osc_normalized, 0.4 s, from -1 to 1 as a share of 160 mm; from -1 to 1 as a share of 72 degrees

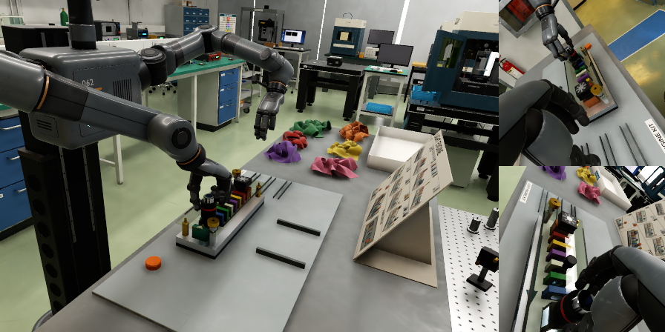R 502 -65 123, 0 0 -100, 41 91 0, 45, tips 17 16 123, 26 78 124, 6 78 124, -13 40 67. L 466 319 189, 0 0 -100, -18 98 0, 38, tips 17 -19 123, 26 -74 124, 6 -74 125, -13 -40 67. Base. Camera 888 -692 545, -38 83 -40, 89 44 7

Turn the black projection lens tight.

[-0.002, 0.001, -0.002, 0.001, -0.001, 0.459, 0.26, -0.001, 0.034, 0.000, 0.000, -0.023, 0.000, 0.000, -0.032, 0.000, 0.000, 0.000, 0.000, 0.000, 0.000, 0.000, 0.000, 0.000, 0.000, 0.21, 0.000, 0.000, 0.000, 0.000, 0.000, 0.000, 0.000, 0.000, 0.000, 0.000, 0.000, 0.000, 0.000, 0.000, 0.000]
